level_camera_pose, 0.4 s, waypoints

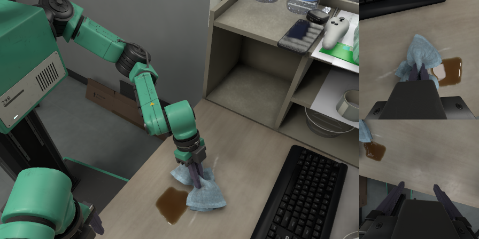R -176 556 155, 0 100 0, -37 0 -93, 80. L 60 709 387, 25 92 -29, -67 -6 -74, 7. Camera 739, 0 75 66, 100 0 0
R456639289500600500463500407080 L515677347525592471433494426007

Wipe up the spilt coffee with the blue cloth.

L515678347525592470433494426006
